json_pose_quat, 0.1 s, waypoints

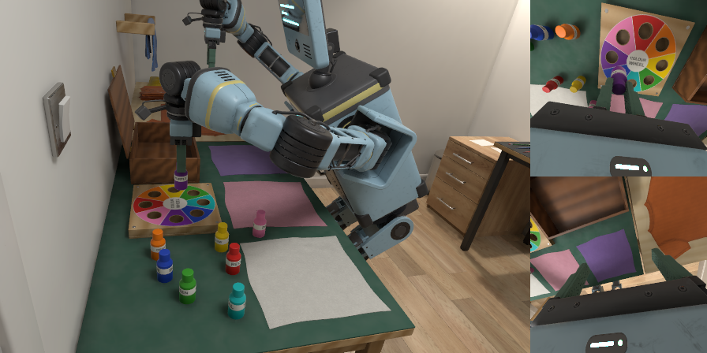R 468 -249 321, 0 0 -100, 0 -100 0, 110. L 560 255 168, 0 0 -100, 0 -100 0, 21. Base. Camera 547 1063 551, -21 -87 -44, -98 19 11
{"right": {"position": [0.468, -0.249, 0.321], "rotation": [0.000, -1.000, 0.000, 0.000], "gripper": 0.110}, "left": {"position": [0.560, 0.255, 0.168], "rotation": [0.000, -1.000, -0.001, 0.001], "gripper": 0.021}, "base": [0.000, 0.000, 0.000]}

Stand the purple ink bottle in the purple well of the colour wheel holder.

{"left": {"position": [0.563, 0.262, 0.157], "rotation": [-0.001, -1.000, -0.001, 0.001], "gripper": 0.015}}
